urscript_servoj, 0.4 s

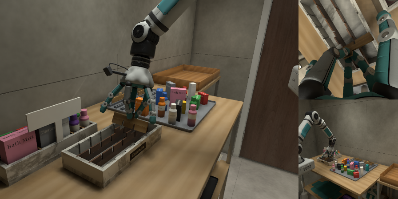R joints -7 42 96 31 43 83, 628 157 96, 1 35 -94, -15 -93 -35, 1, tips 0 -7 146, 89 -29 145, 7 7 147, -5 7 148, -89 -29 145. Torso joints 721. Base. Camera 377 707 354, 32 -89 -32, -94 -35 5
servoj([-0.1196, 0.7320, 1.6679, 0.5328, 0.7564, 1.4450])
rq_move(253)
set_thumb([0.000, -0.007, 0.146])
set_index([0.089, -0.029, 0.145])
set_middle([0.007, 0.007, 0.147])
set_ring([-0.005, 0.007, 0.148])
set_little([-0.089, -0.029, 0.145])
set_torso([0.721])
set_base([0.000, 0.000, 0.0000])

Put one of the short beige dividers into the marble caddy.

servoj([-0.1154, 0.7407, 1.6785, 0.5418, 0.7327, 1.4150])
set_thumb([0.001, 0.009, 0.136])
set_middle([-0.003, -0.003, 0.139])
set_ring([0.008, -0.010, 0.134])
set_base([0.000, 0.000, -0.0001])
